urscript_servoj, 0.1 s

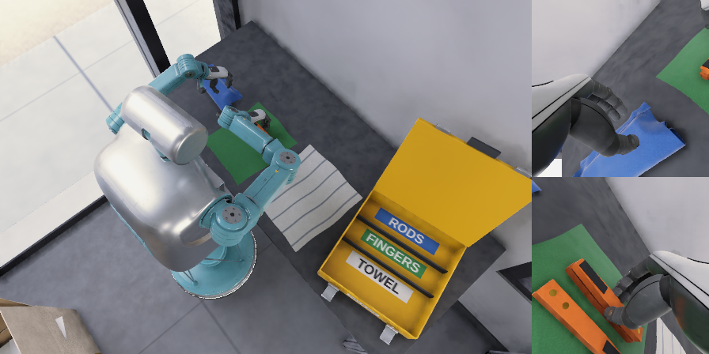R joints 75 -4 -92 89 26 -102 88, 473 62 35, 5 -20 -98, 100 -3 6, 17, tips 15 29 124, 20 61 125, 4 61 126. L joints 24 41 -8 125 39 -89 19, 479 290 93, 0 0 -100, -99 17 0, 36, tips 15 -21 124, 21 -72 126, 4 -73 125. Torso joints 263. Base. Camera -9 -535 1339, 24 30 -92, 71 -70 -4
servoj([1.3131, -0.0727, -1.6115, 1.5526, 0.4522, -1.7829, 1.5384]) # right
rq_move(210) # right
set_thumb([0.015, 0.029, 0.124]) # right
set_index([0.020, 0.061, 0.125]) # right
set_middle([0.004, 0.061, 0.126]) # right
servoj([0.4259, 0.7187, -0.1323, 2.1815, 0.6838, -1.5616, 0.3399]) # left
rq_move(159) # left
set_thumb([0.015, -0.021, 0.124]) # left
set_index([0.021, -0.072, 0.126]) # left
set_middle([0.004, -0.073, 0.125]) # left
set_torso([0.263])
set_base([0.000, 0.000, 0.0000])

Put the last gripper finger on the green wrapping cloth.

servoj([1.3091, -0.0751, -1.6146, 1.5490, 0.4485, -1.7810, 1.5405]) # right
rq_move(250) # right
set_thumb([0.015, 0.044, 0.120]) # right
set_index([0.020, 0.052, 0.122]) # right
set_middle([0.004, 0.056, 0.123]) # right
rq_move(158) # left
